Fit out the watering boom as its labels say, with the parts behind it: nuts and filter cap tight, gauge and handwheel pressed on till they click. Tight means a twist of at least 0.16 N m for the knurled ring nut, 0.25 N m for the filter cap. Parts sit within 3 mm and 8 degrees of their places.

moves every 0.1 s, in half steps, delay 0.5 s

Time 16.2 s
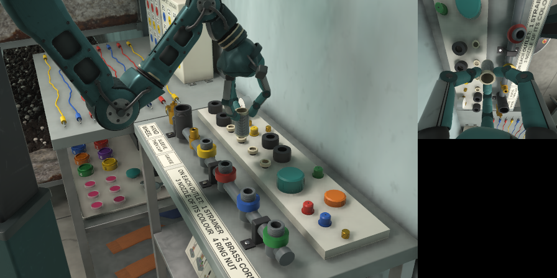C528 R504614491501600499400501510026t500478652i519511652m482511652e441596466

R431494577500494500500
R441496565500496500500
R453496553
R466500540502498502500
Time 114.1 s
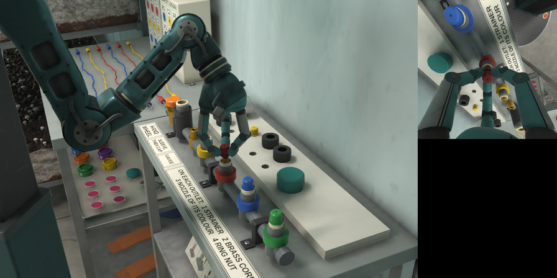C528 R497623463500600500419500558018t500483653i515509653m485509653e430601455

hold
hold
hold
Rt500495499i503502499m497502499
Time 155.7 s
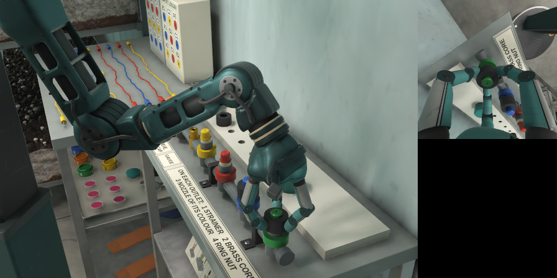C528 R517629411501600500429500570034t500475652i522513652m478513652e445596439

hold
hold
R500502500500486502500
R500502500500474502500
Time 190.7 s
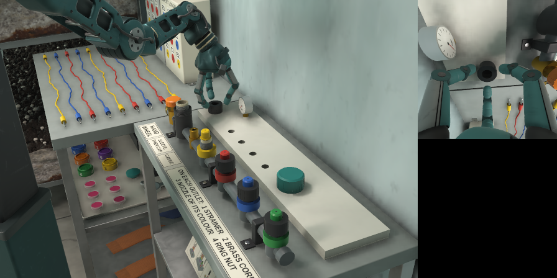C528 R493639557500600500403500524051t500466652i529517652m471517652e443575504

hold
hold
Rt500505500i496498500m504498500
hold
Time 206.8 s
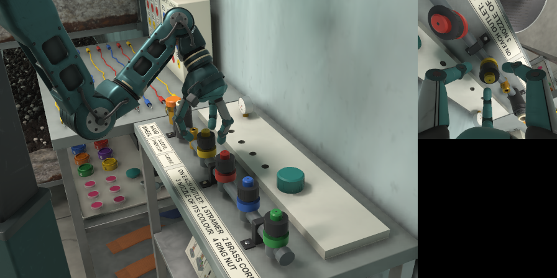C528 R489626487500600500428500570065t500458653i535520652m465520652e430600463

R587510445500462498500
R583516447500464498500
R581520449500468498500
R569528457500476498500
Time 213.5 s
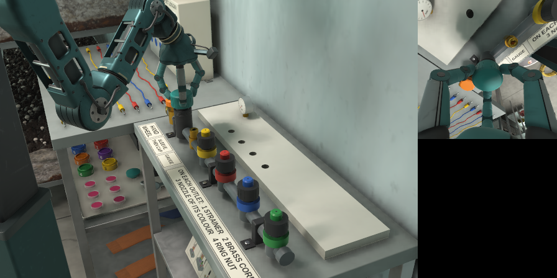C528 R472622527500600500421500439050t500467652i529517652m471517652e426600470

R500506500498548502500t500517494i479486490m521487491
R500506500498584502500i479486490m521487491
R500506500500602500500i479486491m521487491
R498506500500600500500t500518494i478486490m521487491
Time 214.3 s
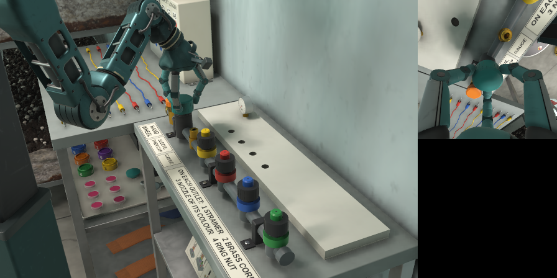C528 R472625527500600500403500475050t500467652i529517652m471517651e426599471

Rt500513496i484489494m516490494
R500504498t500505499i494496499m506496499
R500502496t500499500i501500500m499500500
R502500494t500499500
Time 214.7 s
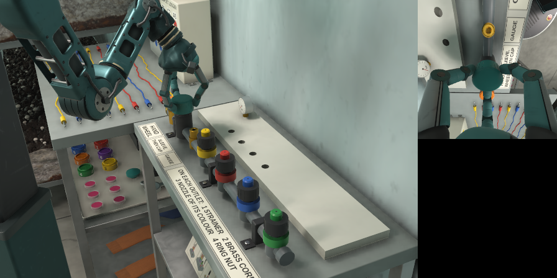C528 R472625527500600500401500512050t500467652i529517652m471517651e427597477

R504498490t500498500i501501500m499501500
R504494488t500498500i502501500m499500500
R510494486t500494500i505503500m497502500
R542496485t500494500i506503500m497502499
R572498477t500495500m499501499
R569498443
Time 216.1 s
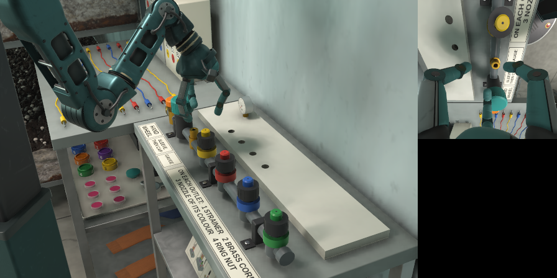C528 R478623508500600501401500514065t500457652i537521652m468519651e426601466

R594502499
R571500445m503498500
R531498410m505497499
R467500412m506496499
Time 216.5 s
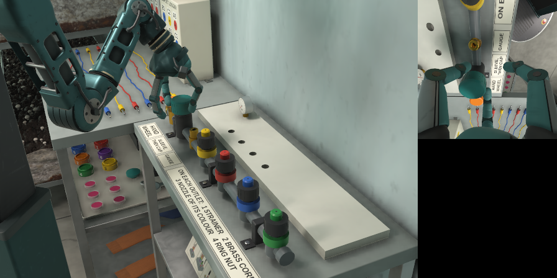C528 R470624522500600500401500512071t500457653i537521652m461523652e426599474

R413500441m506496499
R400502507
R425504563
R481504592m494503501
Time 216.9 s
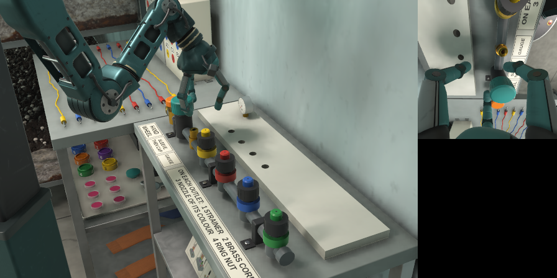C528 R485624515500600500401500513073t500457653i537521652m458524653e431598472

R535504588m492505502
R581500553m492504501
R596504501
R575500445m502499500
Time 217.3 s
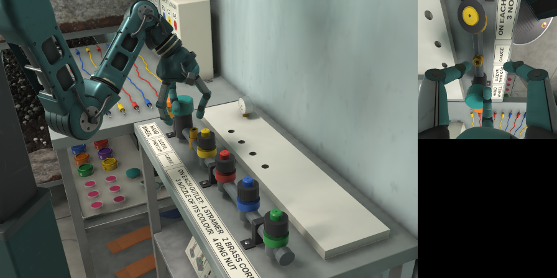C528 R469624512500600500401500513064t500457653i537521652m470517651e423601467

R531498408m505497500
R465498414m506497500
R411502443m506496500
R398504501
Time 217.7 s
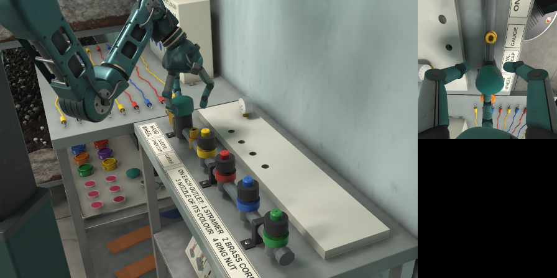C528 R480625523500600500401500512074t500457653i537521652m457525653e430597476

R419504551m495503501
R455504581m495503500
R485504586m496502500
R517502564
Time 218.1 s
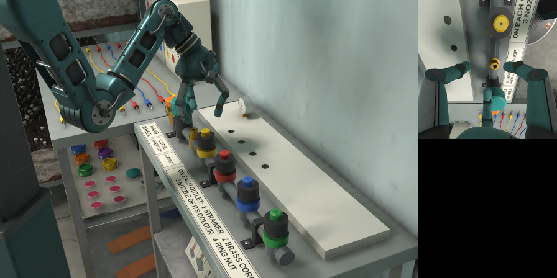C528 R478624508500600501401500514065t500457653i537521652m468519652e425601466

R536502540
R530502522t500502499
R514502510
R504500504
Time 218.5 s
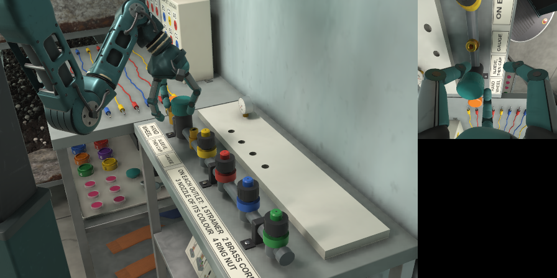C528 R466625521500600500401500513069t500457653i537521652m463522652e423600471

hold
hold
hold
R504496490
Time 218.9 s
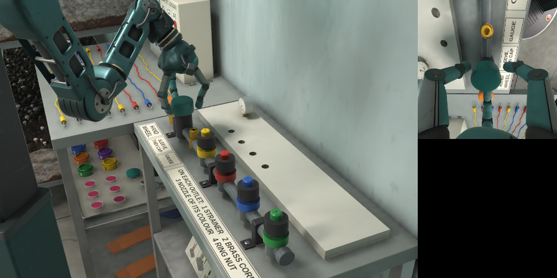C528 R472626526500600500401500513070t500457652i537521652m462522652e427597477

R512494482
R544496479
R570498475
R567500443m504497499
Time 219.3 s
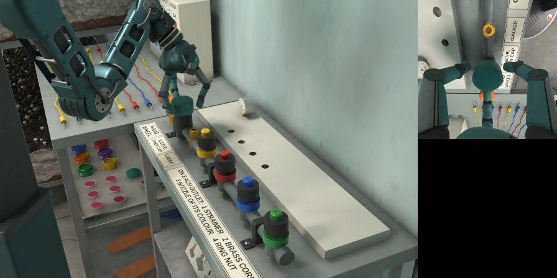C528 R472626527500600500401500513070t500457652i537521652m462522652e427597477

R533502412m508495499
R471502410m510494499
R413500437m509495499
R396502497
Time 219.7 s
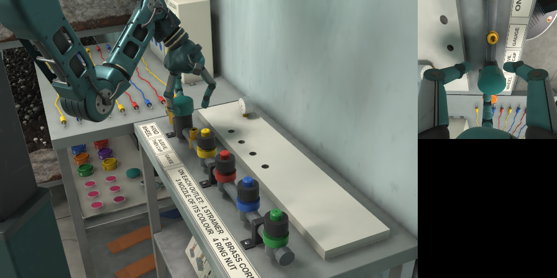C528 R480625523500600500401500513075t500457652i537521652m456525653e430597476

R415504551m498501501
R455504583m496502501
R489502584m496502501
R519502564
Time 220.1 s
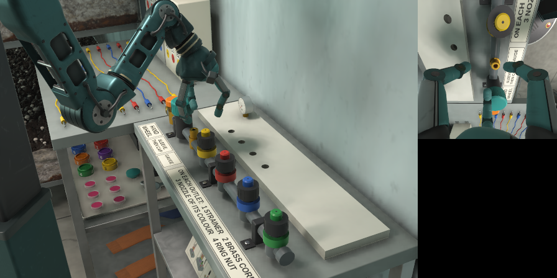C528 R478625508500600501401500514065t500457652i537521652m468518651e425601465

R536504538m498501500
R528502522
R514502510
hold
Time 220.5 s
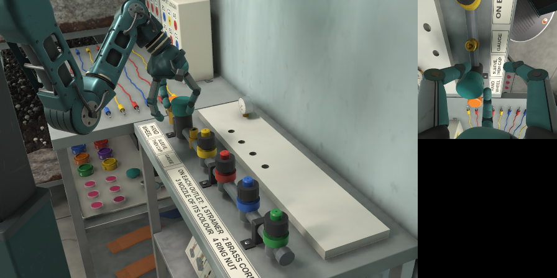C528 R466625521500600500401501513068t500457652i537521652m464521652e423600471

hold
hold
hold
R500498500500470500500t500502500i498499500m502499500
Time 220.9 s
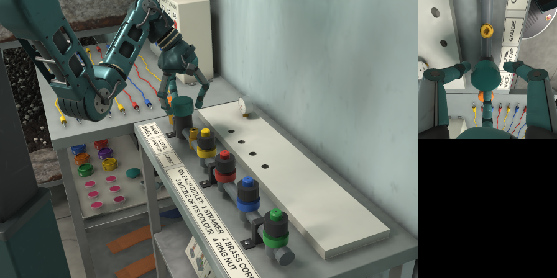C528 R472626527500600500401500513070t500456652i537521652m463522652e427597477

R500500500500438500500t500508500i496498500m504498500
R500500500500422500500t500510500m504498500
R500500500500422500500t500505500i496498500m504498500
R500498500502422500500t500503500i496498500m504497500
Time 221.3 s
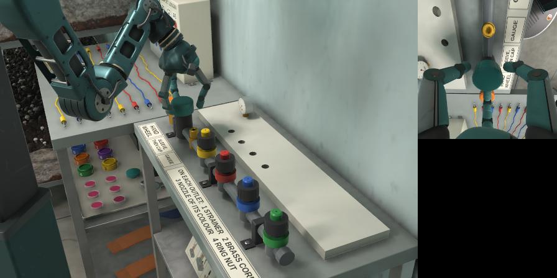C528 R472626527500600500401500513070t500456652i537521652m463522652e427597477

R500500498502428500500t500499500i496498500m504497500
Rt500503499m504498499
R500500500500498500500t500516495i482490493m518489493
R500500500500544500500t500527489i469482484m532482483
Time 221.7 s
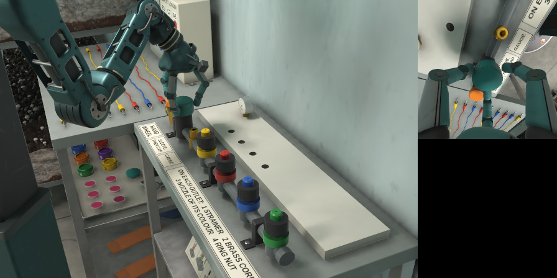C528 R472626527500600499404500471059t500464652i534519652m466520652e426599472

R500500500500580500500t500529487i466480480m535480480
R500498500500596500500t500525489i469482483m531482483
R500498500500600500500t500522491i472484486m528484486
R498498500500600500500t500520492i474485488m526485487
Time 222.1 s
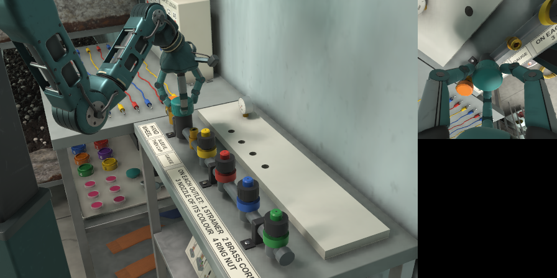C528 R472626527500600500422500437053t500465652i530518652m469518652e425600468

R500498500500594500500t500519493i476486489m525486489
R500498500498560500500m524486489
R500498502498524500500i476487489
Rt500518494i477487490
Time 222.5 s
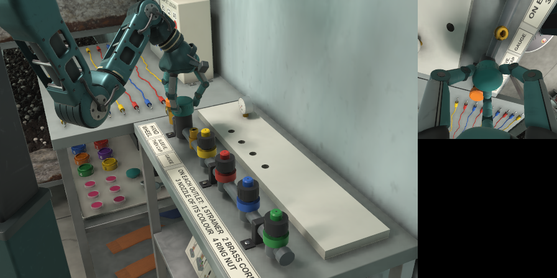C528 R472626527500600500400500496050t500468651i529517651m471517652e426598474

R500498500i477487490m523487490
Rt500514495i482490493m518490493
Rt500505498i494497498m506497498
R500498500500498500500t500499500i501500500m499500500
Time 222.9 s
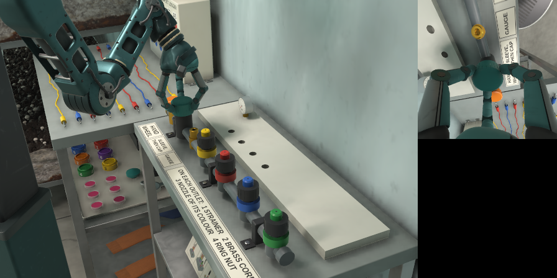C528 R472626527500600500408500540050t500467651i529517651m471517652e428596480

Rt500499500
R500500500500494500500t500499500i501501500m499501500
R500500500500486500500t500498500i501501500m499501500
R500500500500472500500t500495500i504502500m496502500
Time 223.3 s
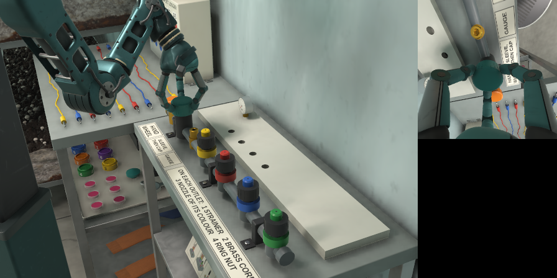C528 R472626527500600500408500540051t500467652i530517652m470517652e428596480

R498500500500446500500t500495500i505503500m496502500
R498500500500424500500t500496500i503502500
R500500498500412500500m498501500
R500500498502414500500
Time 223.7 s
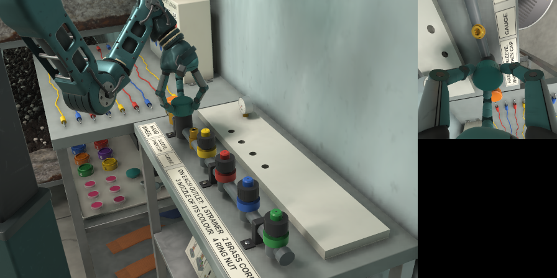C528 R472626527500600500406500535056t500465652i532518652m468518652e428596480

R500500500502444500500t500499501i501500501
R500500500500478500500
R500500500500496500500
hold
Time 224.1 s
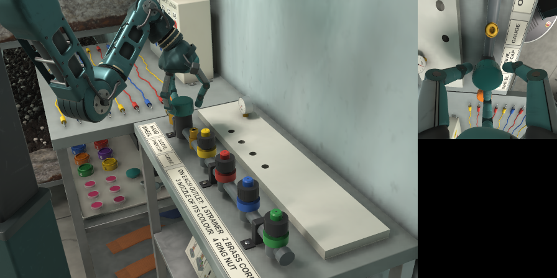C528 R472626527500600499401500488065t500459652i536521652m465520652e426598474

hold
R500500500500464500500t500503500i497498500m502499501
R500500500500432500500t500506500i495497500m504498501
R502500498500446500500
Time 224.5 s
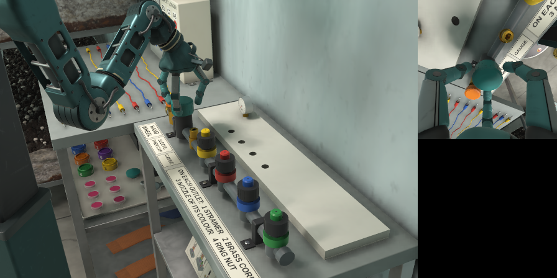C528 R472626527500600500407500463067t500458653i536521653m464521652e425599471

Rt500505500i495497500m505497500
R500500500500502500500t500505498i494497498m506497498
R498500500500516500500t500515495i482490493m518490493
R498500500500548500500t500518493i477487490m523487490
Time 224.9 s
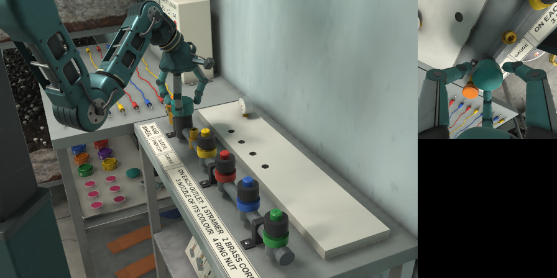C528 R472626527500600500418500442062t500461653i534520653m466520653e425600469

R500500500500580500500t500519494i476486490m524486490
R500498500500596500500t500519493i476486489
R500498500500600500500i477486490
R500498502500600500500t500518494i478487490m523487490
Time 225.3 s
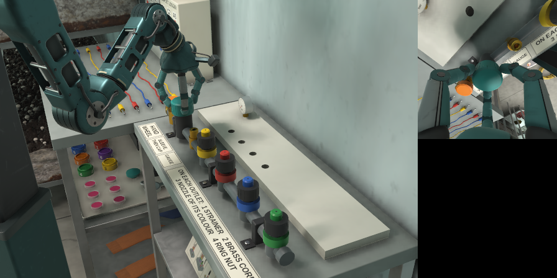C528 R472626527500600500421500439052t500466652i530517652m470517652e425600468

R500498502500594500500t500517494i479488491m522487491
R500498502500560500500
R500498502500524500500t500516495i480488492m520488492
hold
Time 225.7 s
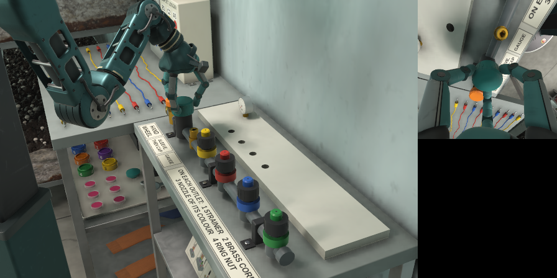C528 R472626526500600500400500496050t500467652i529517652m470517652e426598474

hold
Rt500516495i480489492m519489492
hold
Rt500508498i490494497m510494497
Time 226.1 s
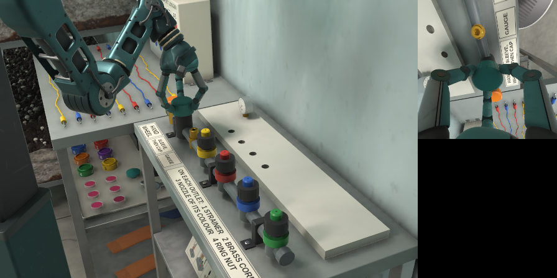C528 R472626527500600500408500540050t500467652i529517652m471517652e428596480

Rt500500499i499500500m501500500
R500498500500498500500t500499500i501500500m499500500
Rt500499500i501501500m499501500
R500500500500492500500t500498500i501501500m498501500
R500500500500482500500t500498500i502501500m498501500
R500500500500460500500t500495500i505503500m496502500
R500500500500432500500t500495500m496502500
R498500498500414500500i503502500
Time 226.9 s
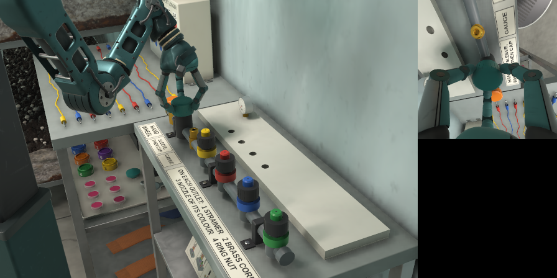C528 R472626527500600500408500539054t500465652i531518652m469518652e428596480

R500500498500408500500
R500500498500428500500
R500500500502464500500
R500500500502490500500
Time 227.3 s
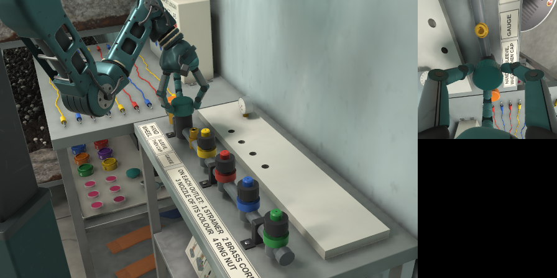C528 R472626527500600500402500519062t500461652i535520652m466520652e427597477

hold
hold
R500500500500464500500t500504500i496497500m504498500
R500500500500432500500
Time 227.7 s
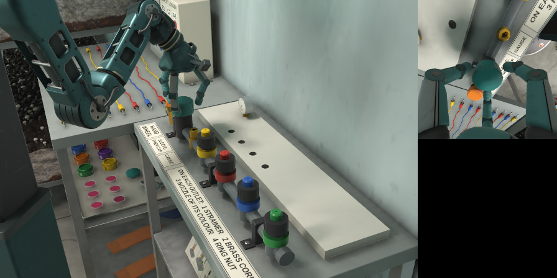C528 R472626527500600500407500464067t500458652i536521652m464521652e425599471

R500500498500446500500t500504500i496497500m504498500
Rt500504500i496497500m504498500
R500500500500502500500t500504500i496498500m504498500
R500500502500518500500t500510498i487493496m513493496
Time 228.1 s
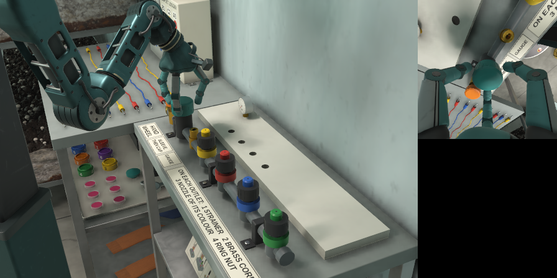C528 R472626527500600500408500461066t500459652i536521652m464521652e425600470

R500502500500550500500t500523492i472484486m529483486
R500502500500582500500t500531486i462478477m538478477
R500500500500600500500t500526489i468482482m533481482
R500500502498604500500t500522491i473485487m528484486
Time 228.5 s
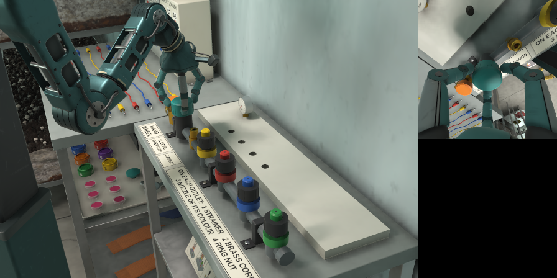C528 R472626526500600500424500435055t500464652i531518652m469518652e426600468

R500500502498606500500t500519493i477487489m525486488
R500498502500600500500t500517494i479488491m523487490
R502498502500568500500t500516494i480488491m522487490
Rm520488491
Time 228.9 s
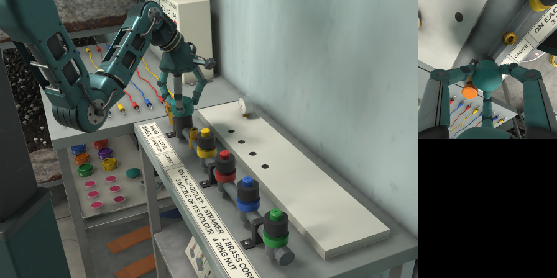C528 R472626526500600500405500470049t500467652i528516651m471517652e426599472

R502498500500510500500m521488491
Rt500518494i478487490m522487490
Rt500514495i483490493m518490493
Rt500505498i494497498m506496498
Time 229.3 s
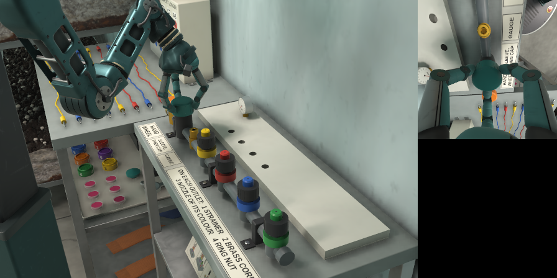C528 R472626527500600500405500530050t500466652i529517652m471516652e428596479

R502500500t500499500i501500500m499500500
R502500500500504500500t500499500i501501500
R502500500500502500500t500498500i501501500m499501500
Rt500498500i501501500m499501500
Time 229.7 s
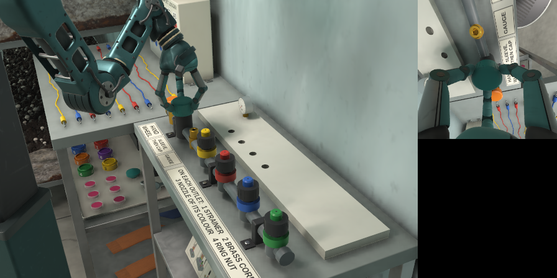C528 R472626527500600500409500541051t500465652i528516652m471517652e428596481

R500498500500500500500t500496500i504502500m496502500
R500490500500496500500i505503500m496503500
R500480500500490500500
R504464502500482500500t500499500i502501500
R510450506500478500500
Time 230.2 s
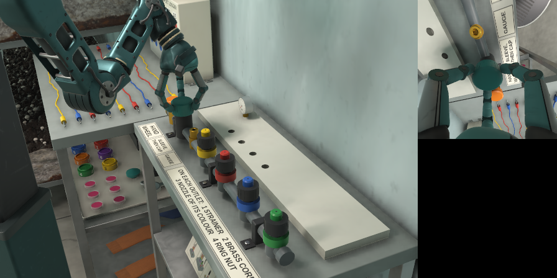C528 R472626527500600500409500542056t500463652i531518652m469518652e429595481

R526448514t500499501
R544458527
R568480539
R583498547
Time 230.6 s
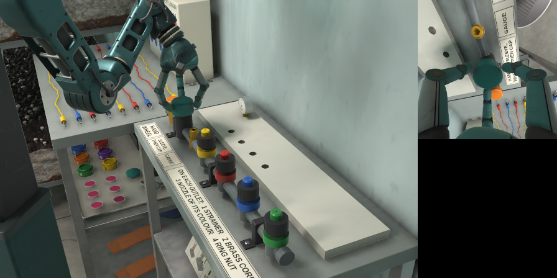C528 R472623527500600500407500538065t500460652i536521652m465520652e429595481

R591516551500494500500
R591526551500486500500
R587532547502482498500
R579532545502484498500
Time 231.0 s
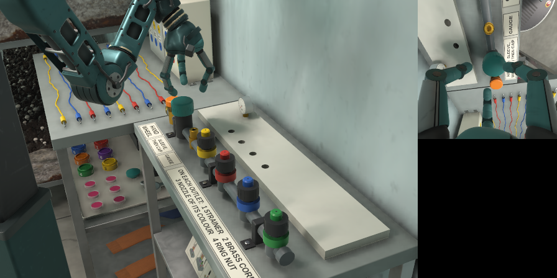C528 R479613531500600500405500530066t500459653i536521652m464521652e435590488

R568530539502488498500
R554528531502492498500
R538524522502496498500
R524520514
